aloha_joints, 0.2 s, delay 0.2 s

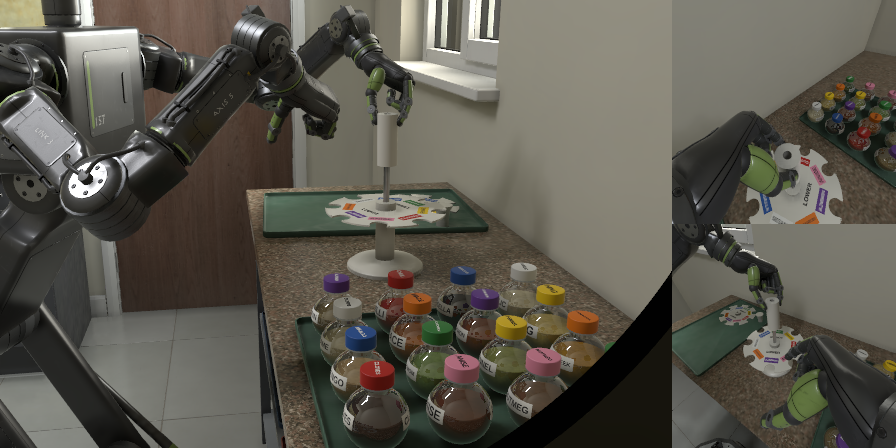R joints 60 32 -33 102 84 -85 32, 470 -63 296, -32 47 -82, 83 56 0, 59, tips 15 -4 125, 15 97 125, 6 44 74, -10 40 66, -21 39 59. L joints 72 39 -48 91 71 -73 47, 589 133 296, -4 -50 -87, -100 8 0, 18, tips 14 -23 124, 15 -67 126, 7 -45 63, -10 -43 56, -22 -42 51. Torso joints 447. Base. Camera 737 -1177 489, -18 94 -29, 98 19 0
[1.256, 0.688, -0.837, 1.587, 1.244, -1.280, 0.828, 0.19, 0.014, -0.023, 0.124, 0.015, -0.067, 0.126, 0.007, -0.045, 0.063, -0.010, -0.043, 0.056, -0.022, -0.042, 0.051, 1.041, 0.562, -0.568, 1.787, 1.471, -1.484, 0.558, 0.62, 0.015, -0.004, 0.125, 0.015, 0.097, 0.125, 0.006, 0.044, 0.074, -0.010, 0.040, 0.066, -0.021, 0.039, 0.059, 0.447, 0.000, 0.000, 0.000]

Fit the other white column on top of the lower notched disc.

[1.123, 0.712, -0.851, 1.618, 1.186, -1.168, 0.809, 0.03, 0.016, -0.043, 0.118, 0.018, -0.047, 0.119, 0.007, -0.045, 0.063, -0.010, -0.043, 0.055, -0.021, -0.041, 0.051, 1.041, 0.562, -0.568, 1.787, 1.470, -1.484, 0.558, 0.62, 0.015, -0.004, 0.124, 0.015, 0.097, 0.125, 0.006, 0.044, 0.075, -0.010, 0.040, 0.066, -0.021, 0.039, 0.059, 0.447, 0.000, 0.000, 0.000]
